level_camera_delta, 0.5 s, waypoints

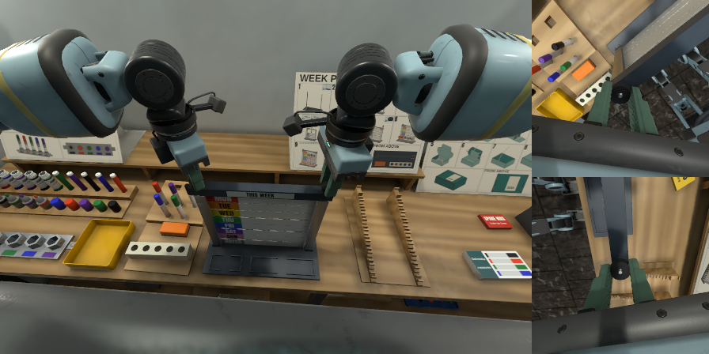R 125 333 280, -1 100 0, -10 0 100, 23. L -144 334 295, 0 100 -1, 56 -1 -83, 23. Base. Head 4 48. Camera 627, 0 74 67, 100 0 0

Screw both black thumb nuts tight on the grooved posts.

R500501500499636499493 L498500499499637499493 B500500500
